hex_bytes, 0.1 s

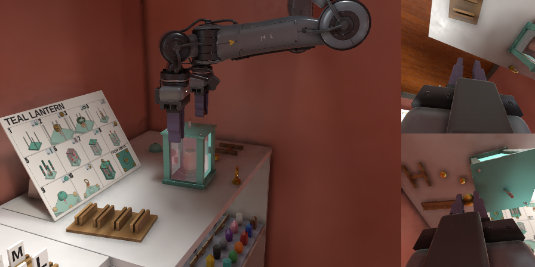R 4 316 1260, 0 100 0, -36 0 -93, 24. L -57 279 882, 0 100 0, 19 0 98, 24. Base. Camera 522, 0 30 96, 100 0 0

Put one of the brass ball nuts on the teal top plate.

8868887CB8037FF627D94800800800800800800BF4800800800
